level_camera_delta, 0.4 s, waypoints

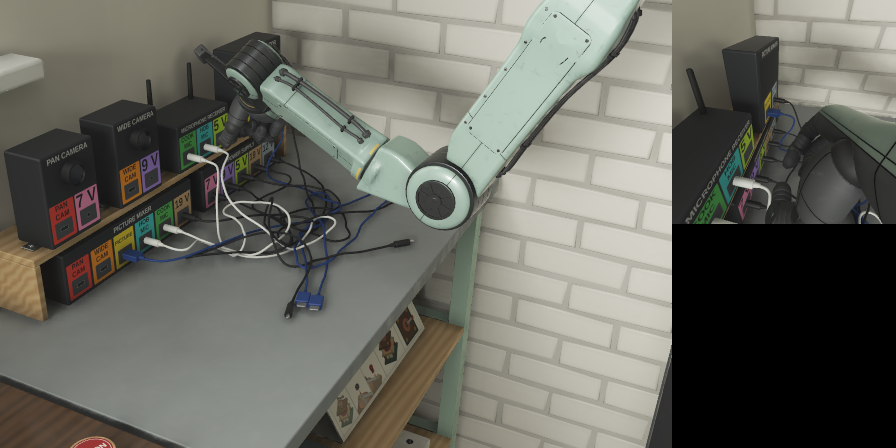R -164 551 1382, -45 85 28, 53 0 85, 10, tips 22 35 129, 24 76 131, 8 52 86, -13 48 77. Base. Camera 707, 1 46 89, 100 -2 0

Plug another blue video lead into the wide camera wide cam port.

R504492498500500500498t500502500i499499501m499501502r500500502 B500500500
